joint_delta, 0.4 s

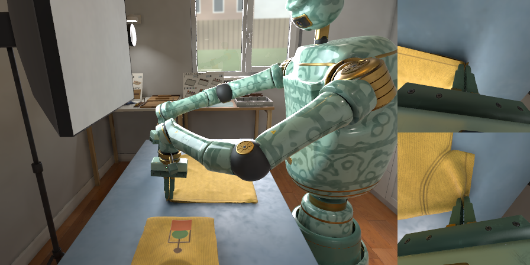R joints 80 22 -82 57 93 -87 -60, 649 -195 23, 17 -1 -98, 83 53 14, 4. L joints 68 19 -66 75 91 -111 -5, 569 117 24, 7 0 -100, 100 1 7, 3. Torso joints 281. Base. Camera 439 844 461, 4 -95 -30, -100 -3 -2

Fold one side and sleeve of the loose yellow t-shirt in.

R491517499528437560503502 L501493505479459532470497 B500500500
